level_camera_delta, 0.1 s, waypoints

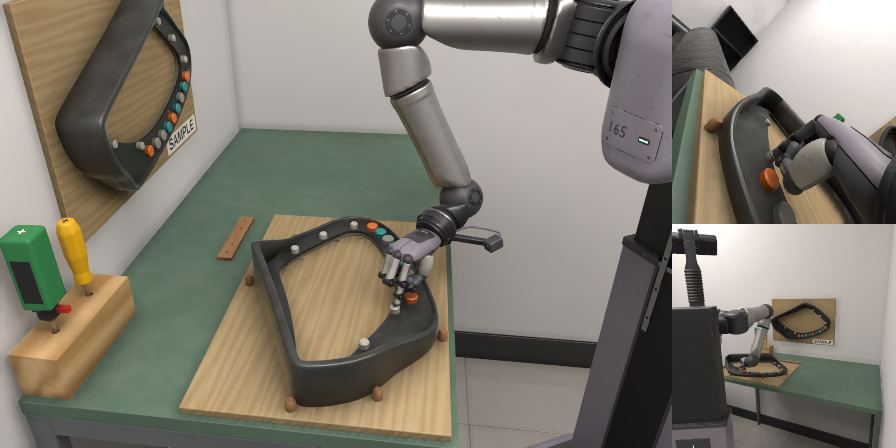R 88 540 724, -31 87 -39, -66 -49 -57, 0, tips 18 38 68, 14 44 106, 5 37 62, -8 34 56. Base. Camera 583, -1 49 87, 100 1 0

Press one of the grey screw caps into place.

R498506499501500498500t500499499i501498500m500499500r500499500 B501500500
